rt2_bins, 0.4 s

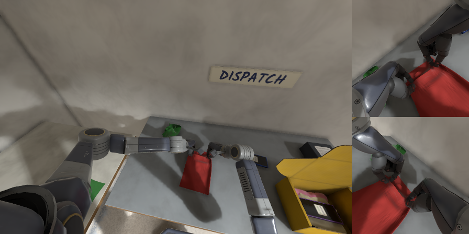R 529 -103 30, -8 22 -97, 94 34 0, 0, tips 14 41 125, 17 52 126, 7 44 66, -10 42 59, -21 41 53. L 530 -7 29, -5 -18 -98, -96 27 0, 0, tips 16 -40 122, 17 -55 123, 7 -45 63, -11 -43 56, -22 -42 50. Base. Head 10 42. Camera 116 14 685, 73 13 -67, 17 -98 0

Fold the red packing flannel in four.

0 128 130 130 132 129 130 254 128 118 129 127 137 130 128 128 131 128 128 130 128 128 130 128 128 128 125 128 128 255 128 128 128 128 128 128 128 128 128 128 128 128 128 128 128 128 128 128 128 128
